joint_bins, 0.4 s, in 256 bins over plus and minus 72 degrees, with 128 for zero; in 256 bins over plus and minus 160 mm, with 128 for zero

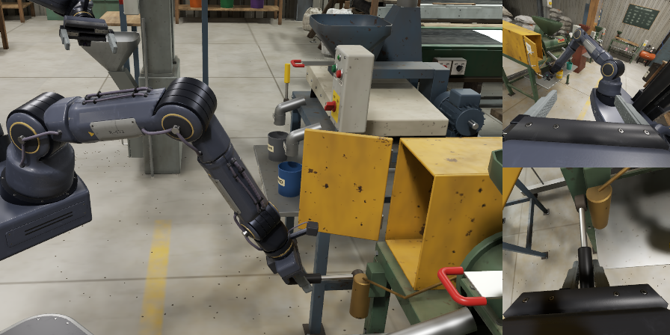R joints 68 57 16 83 34 -6 121, 419 -636 667, 45 -29 -84, -70 -70 -13, 24. L joints 8 22 14 100 42 89 71, 357 44 1124, -43 -85 -31, -90 40 15, 110. Torso joints 493. Camera -459 -1179 1427, 70 58 -42, 64 -77 2

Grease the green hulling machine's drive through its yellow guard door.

127 127 127 129 129 128 128 140 128 128 128 128 128 128 128 255 128
